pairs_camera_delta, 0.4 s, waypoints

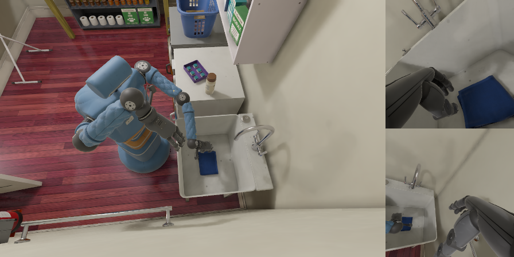R -95 27 700, -3 43 90, 87 46 -19, 96, tips 17 -13 122, 29 106 124, 6 107 125, -18 107 121. L 99 170 1308, -2 42 91, -96 23 -13, 28, tips 17 -25 124, 26 -69 124, 6 -69 124, -15 -70 121. Camera 2001, 3 -43 -90

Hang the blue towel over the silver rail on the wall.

R: position x=-4 y=+33 z=+71 | L: position x=+0 y=-1 z=+2 rotation rx=+0.1 ry=-0.1 rz=+0.0 grip=-1 thumb thumb_x=-1 thumb_y=+0 thumb_z=+0 index index_x=+0 index_y=+0 index_z=+0 middle middle_x=+0 middle_y=+0 middle_z=+0 ring ring_x=+0 ring_y=+0 ring_z=-1
